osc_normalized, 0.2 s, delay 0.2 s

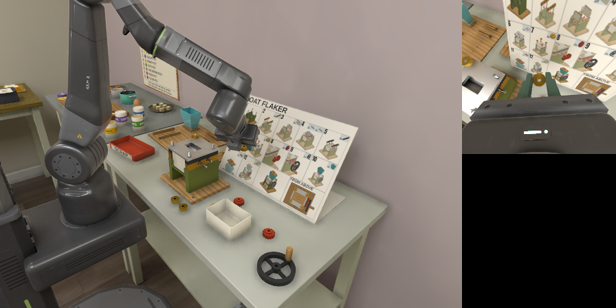R 465 -216 1047, 62 34 -70, 49 -87 1, 26. Base. Camera -84 -776 1431, 59 66 -47, 76 -66 2

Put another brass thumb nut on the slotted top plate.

[-0.073, 0.243, 0.023, -0.001, 0.000, 0.004, 1.00, 0.000, 0.000, 0.000]
